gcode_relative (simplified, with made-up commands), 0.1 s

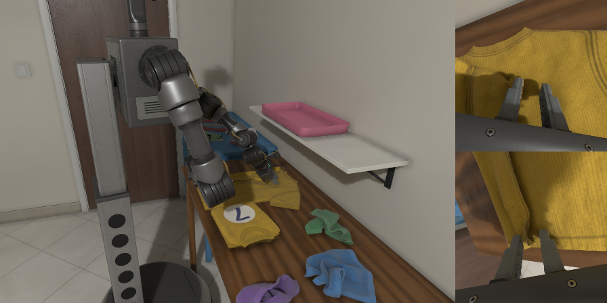R 276 51 30, 31 54 -78, -20 -77 -61, 24. L 616 -75 32, 67 2 -74, -45 -79 -42, 24. Base. Camera -160 -1109 699, 41 83 -38, 90 -44 1

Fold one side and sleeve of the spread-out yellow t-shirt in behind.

T1 G91 G1 X-1.0 Y-4.9 Z4.6
T2 G91 G1 X-2.9 Y-2.8 Z4.4
